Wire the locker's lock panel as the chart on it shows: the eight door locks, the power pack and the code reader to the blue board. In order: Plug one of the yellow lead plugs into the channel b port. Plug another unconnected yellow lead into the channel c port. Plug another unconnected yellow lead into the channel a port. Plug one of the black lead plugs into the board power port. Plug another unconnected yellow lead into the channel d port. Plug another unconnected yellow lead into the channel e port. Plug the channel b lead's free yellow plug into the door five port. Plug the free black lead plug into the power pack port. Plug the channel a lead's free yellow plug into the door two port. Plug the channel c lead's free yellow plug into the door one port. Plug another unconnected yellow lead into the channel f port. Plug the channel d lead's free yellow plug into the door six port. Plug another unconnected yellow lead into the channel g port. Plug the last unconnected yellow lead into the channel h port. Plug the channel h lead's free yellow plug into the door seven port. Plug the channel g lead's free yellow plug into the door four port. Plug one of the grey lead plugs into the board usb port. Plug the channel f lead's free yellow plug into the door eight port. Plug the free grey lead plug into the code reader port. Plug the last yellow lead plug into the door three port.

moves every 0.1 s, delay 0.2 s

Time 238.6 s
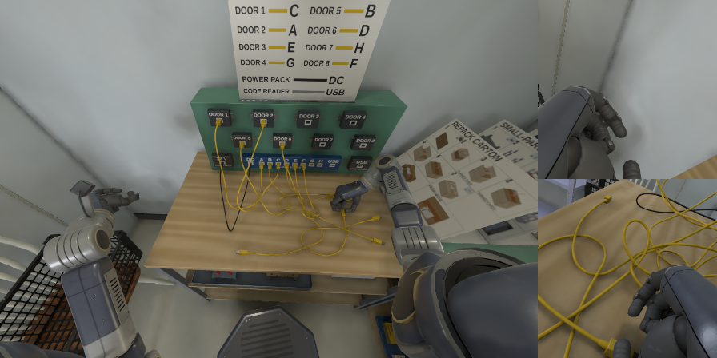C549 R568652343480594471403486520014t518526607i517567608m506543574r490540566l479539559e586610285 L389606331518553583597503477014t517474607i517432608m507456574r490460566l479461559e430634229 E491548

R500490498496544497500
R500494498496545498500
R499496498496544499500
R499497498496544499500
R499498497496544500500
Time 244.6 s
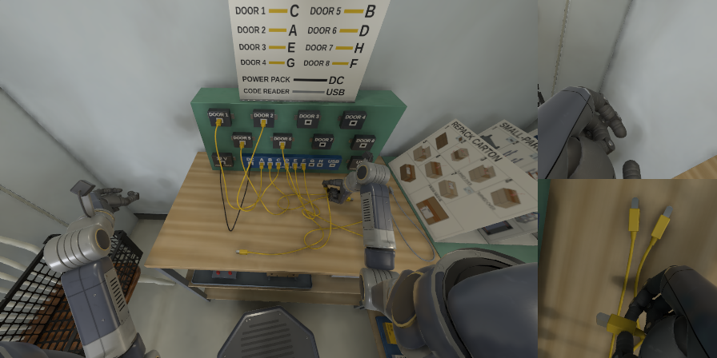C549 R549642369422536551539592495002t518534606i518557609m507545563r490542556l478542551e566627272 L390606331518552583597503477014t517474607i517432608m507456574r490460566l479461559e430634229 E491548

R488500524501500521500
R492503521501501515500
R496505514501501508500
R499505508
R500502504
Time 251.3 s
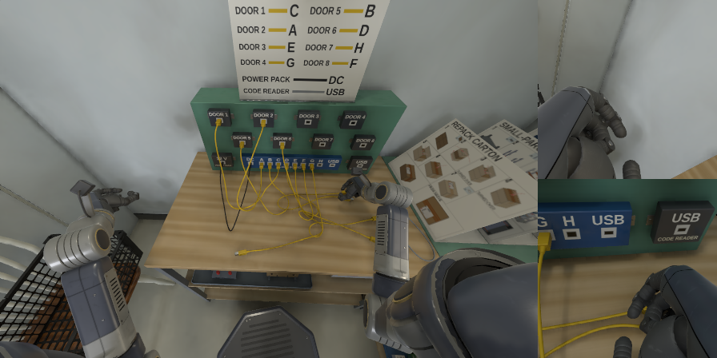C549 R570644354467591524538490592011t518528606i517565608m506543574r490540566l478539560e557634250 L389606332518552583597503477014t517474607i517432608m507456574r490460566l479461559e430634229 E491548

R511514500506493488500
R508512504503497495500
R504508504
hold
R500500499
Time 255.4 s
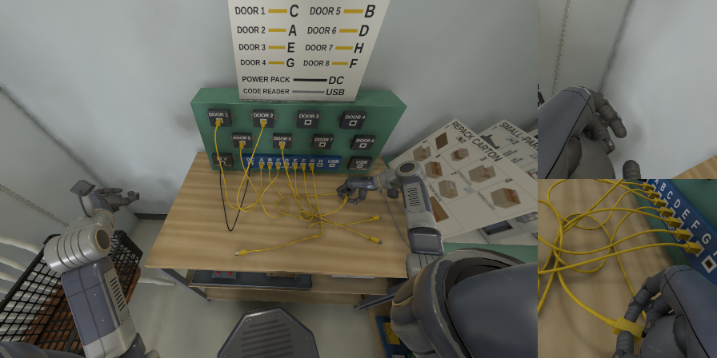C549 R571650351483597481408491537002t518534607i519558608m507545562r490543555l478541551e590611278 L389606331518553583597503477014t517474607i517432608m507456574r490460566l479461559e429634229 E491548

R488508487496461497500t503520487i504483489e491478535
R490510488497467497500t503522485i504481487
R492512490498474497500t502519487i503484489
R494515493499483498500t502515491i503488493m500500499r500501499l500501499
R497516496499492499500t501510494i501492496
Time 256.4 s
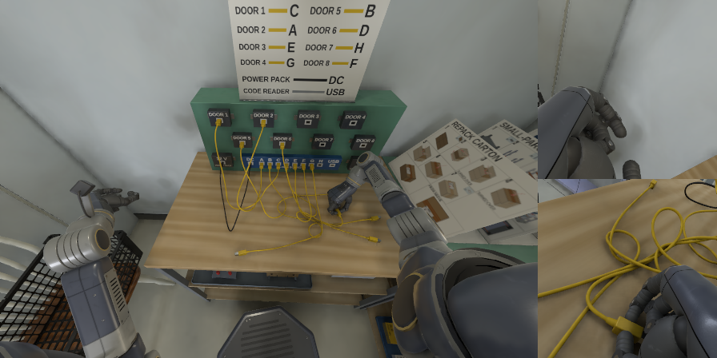C549 R566662344505596471404497473002t519534606i521558608m507545562r490544555l478542550e584602296 L390606331518552583597503477014t517474607i517432608m507456574r490460566l479461559e430634229 E491548

Rt499497500i503503500
Rt500496501i502504500
R500499499t499492500i499509500m500499505r500499502l500499501
Ri496508500m500500507r500498506l501498505
Rt499496499i494505500m500501507r500497508l501497507
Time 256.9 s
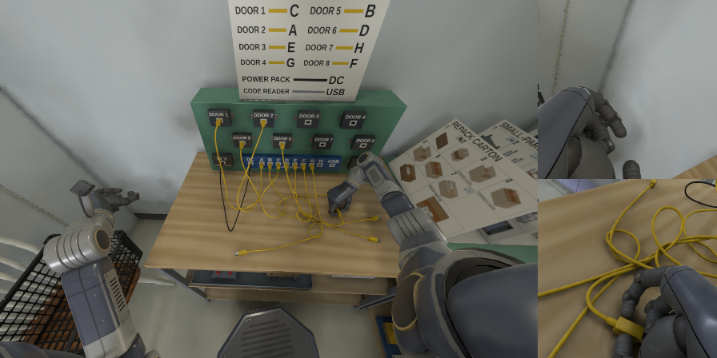C549 R566662344505596471404497473013t518527607i524565608m507544564r490543556l478542551e584602296 L389606331518553583597503477014t517474607i517432608m507456574r490460566l479461559e430634229 E491548

Ri496501500m500500506r500499505l501499504
Rt500501500i498500500m499499505
R499498500i498500500m499499504r500500502l500500502
Rm500499503l500500502
R500499499r500500502
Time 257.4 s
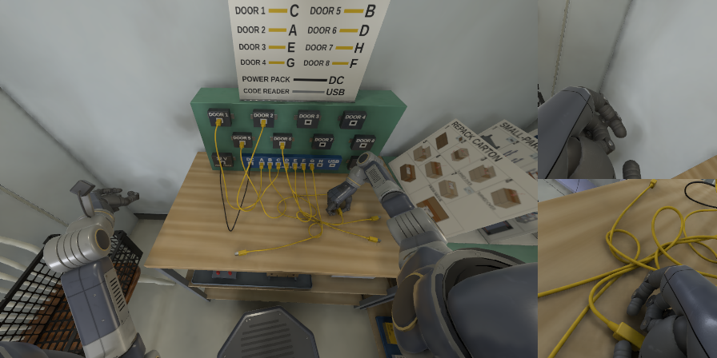C549 R566662345505596471404497473016t517525606i518568608m506544573r490541562l478540556e584602296 L389606331518553583597503477014t517474607i517432608m507456574r490460566l479461559e430634229 E491548

Rr500500502l500500502
R500498499
R499493499
R499487499500503500500t500501500i500499500r500499501l501499501
R500482499500511500500t500506499i501494498m500500499r500499499l501500499
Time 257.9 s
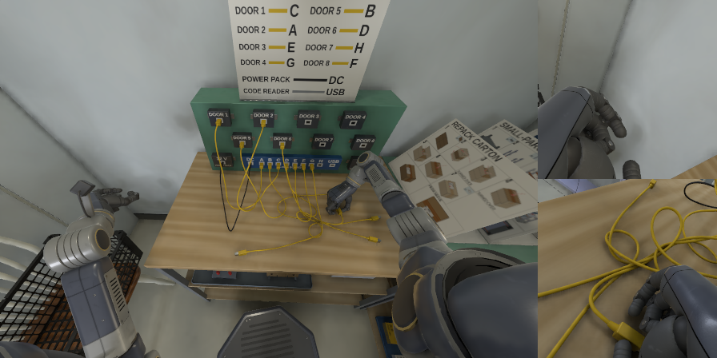C549 R566660345505596471404497473015t517525606i517568608m506543574r490541565l478540559e584602296 L389606331518553583597503477014t517474607i517432608m507456574r490460566l479461559e430634229 E491548

R500480499500520500500t501512496i502489495m500500497r500500497l501500497
R501481498499530500500t500501500i500499500m499500500r500500501l501500500
R501483499499538500500m500500501r500500502l500500501e511520464
R501487499499543500500r500500502e506524458
R500491498499545500500t500498501l500500501e497528456
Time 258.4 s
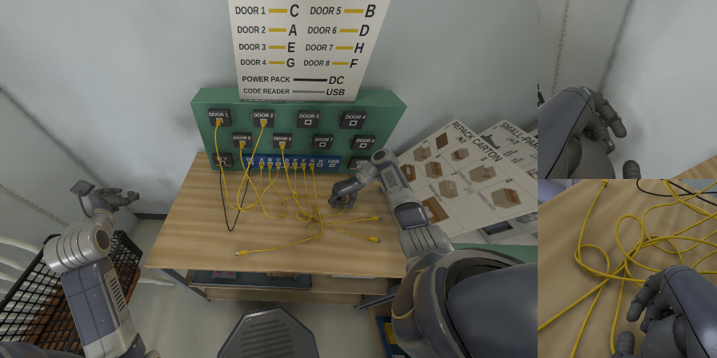C549 R566651345492595471402497518008t517530605i518563607m506543573r490540566l479539559e590608283 L389606331518553583597503477014t517474607i517432608m507456574r490460566l479461559e430634229 E491548

R500495498498545500500
R500497498498545501500
R499498498499545501500
R498499497499545501500
R498499497499545501500
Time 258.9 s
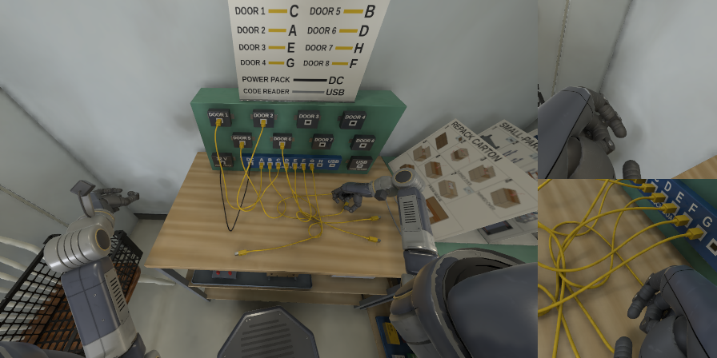C549 R565648345471595485450498587011t517528606i517565608m507543574r490540566l479539560e581625260 L389606331518553583597503477014t517474607i517432608m507456574r490460566l479461559e430634229 E491548

R499499498499545501500
R499500498499545501500
R498501497499545501500
R497502497499545501500
R496503497500544501500
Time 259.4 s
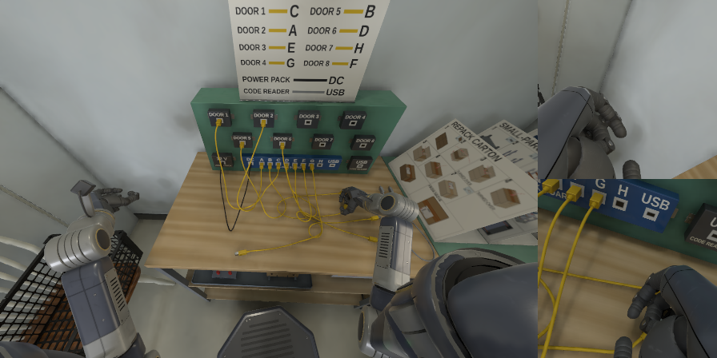C549 R565648345467594513535500594011t517528606i517565608m507543574r490540566l479539560e553634247 L389607332518553583597503478014t517474607i517432608m507456574r490460566l479461559e430634229 E491548

R495504498500542501500
R496504499500540501500
R496504499500539500500
R497504499500535500500e534499522
R498502500500526500500e532497524
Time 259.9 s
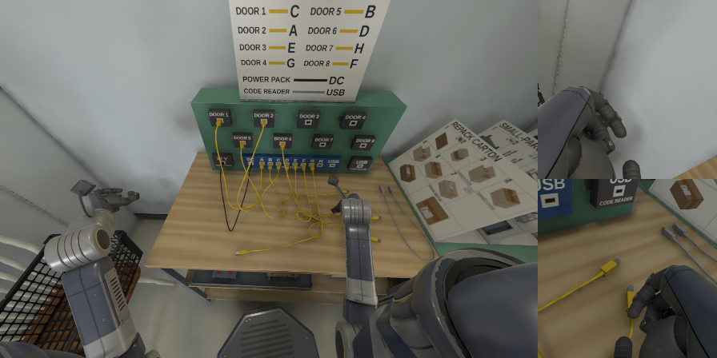C549 R564650345484593534592501540011t517528606i517565608m507543574r490540566l479539560e547635245 L390607332518552583597503477014t517474607i517432608m507456574r490460566l479461559e430634229 E491548

R500502499499517500500
R499501499499508500500
hold
hold
hold
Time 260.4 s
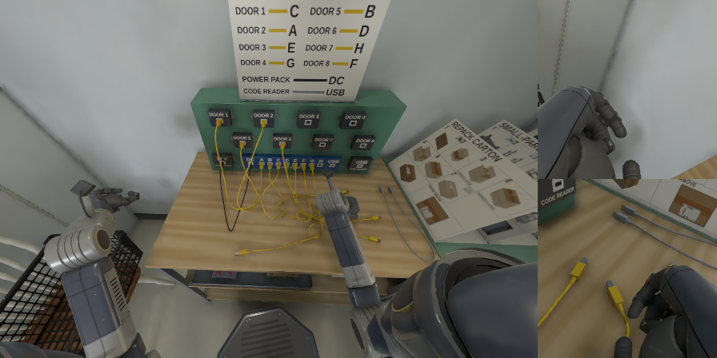C549 R564650345495593537599501513011t517528606i517565608m507543574r490540566l479539560e557634252 L390607332518552583597503477014t517474607i517432608m507456574r490460566l479461559e430634229 E491548

hold
R501501499
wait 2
R501500500501501500500
R502500502501506500500
R505500504502513500500
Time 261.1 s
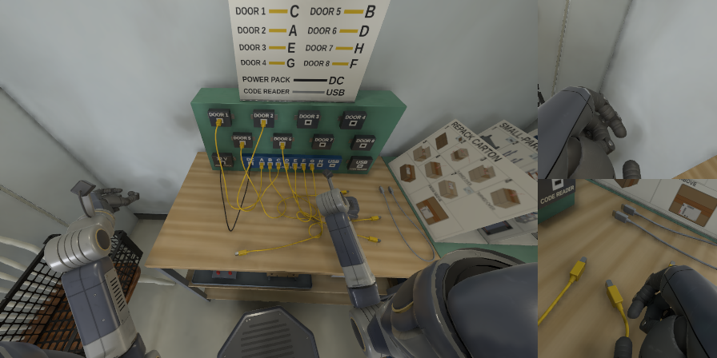C549 R564651345495593537599501513011t517528606i517565608m507543574r490540566l479539560e557634252 L390607332518552583597503477014t517474607i517432608m507456574r490460566l479461559e430634229 E491548

R509501509503524500500
R512501513505533500500
R513500516506536499500
R512500515505535499500
R509499511504527500500
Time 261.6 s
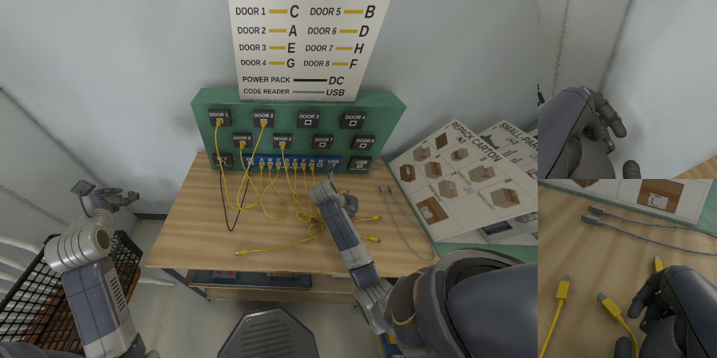C549 R570651351515590542594501465011t517528606i517565608m507543574r490540566l479539560e563629270 L389607332518553583597503478014t517474607i517432608m507456574r490460566l479461559e430634229 E491548

R505499506503518500500e500489524
R503499502501509500500e501494512
hold
hold
hold
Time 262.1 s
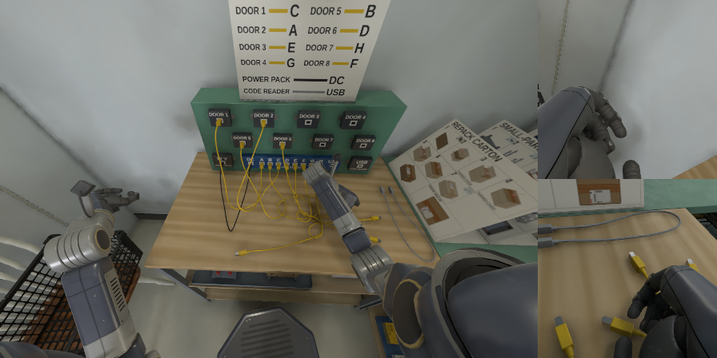C549 R573651355528588539579502438011t517528606i517565608m507543574r490540566l479539560e563624282 L390606331518552583597503477014t517474607i517432608m507456574r490460566l479461559e430634229 E491548

R503503498
R505507496
R507512494
R507515494
R505516496499500500500
